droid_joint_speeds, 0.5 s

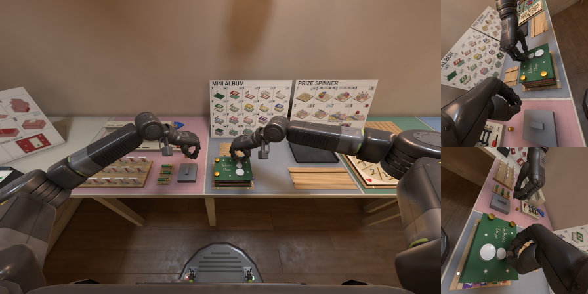R joints 84 41 -98 99 90 -41 -13, 467 -79 88, 0 0 -100, 37 93 0, 9, tips 15 32 124, 23 55 125, 6 57 125, -10 40 64, -22 40 58. L joints 58 45 -60 105 74 -63 -8, 464 117 115, 0 0 -100, -50 87 0, 0, tips 15 -42 124, 24 -51 125, 6 -50 125, -10 -41 60, -22 -41 55. Torso joints 312. Base. Head 0 47. Camera 85 0 601, 66 0 -75, 0 -100 0

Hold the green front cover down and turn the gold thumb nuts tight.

[0.05, 0.02, 0.04, 0.03, 0.04, -0.07, 0.02, 1.00, 0.000, 0.010, 0.001, 0.001, -0.009, 0.001, 0.000, -0.009, 0.001, 0.000, 0.000, 0.005, 0.002, -0.002, 0.004, 0.00, 0.00, 0.00, 0.00, 0.00, 0.00, 0.00, 1.00, 0.000, 0.000, 0.000, 0.000, 0.000, 0.000, 0.000, 0.000, 0.000, 0.000, 0.000, 0.000, 0.000, 0.000, 0.000, 0.000, 0.000, 0.000, 0.000, 0.00, 0.00]
